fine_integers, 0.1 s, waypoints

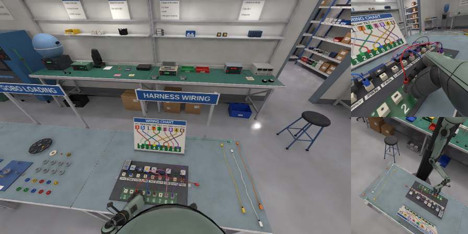R 421 230 844, 68 18 -71, 29 -96 4, 0, tips 20 43 148, 21 71 151, 8 54 76, -14 52 67. Base. Head -6 42. Camera 112 -9 1810, 74 -7 -67, -10 -100 0
42146,23017,84389,-28084,-4435,-11549,36,2029,4310,14807,2116,7125,15059,831,5389,7599,-1353,5213,6741,0,0,0,-992,7333

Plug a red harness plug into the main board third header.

42186,23181,83513,-28062,-4466,-11420,0,2254,6613,13957,2542,4649,14139,814,5358,7555,-1352,5220,6743,30,0,-15,-1163,7332
